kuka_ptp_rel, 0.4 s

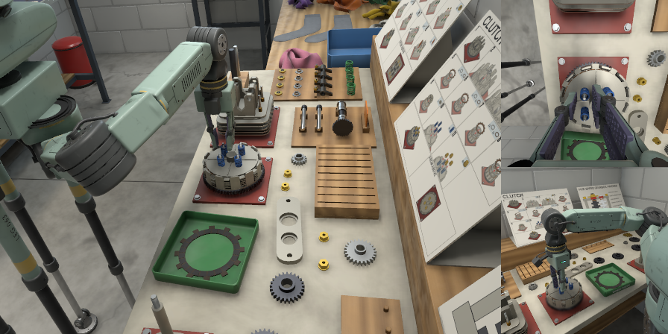R joints 48 112 -70 120 -60 95 -13, 576 121 112, 0 0 -100, 100 1 0, 25. Torso joints 593. Base. Camera 832 -716 691, -18 77 -61, 98 16 -9

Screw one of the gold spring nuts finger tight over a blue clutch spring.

PTP_REL {A1 -2.91, A2 -3.88, A3 0.15, A4 -10.24, A5 -4.46, A6 6.86, A7 -25.85}
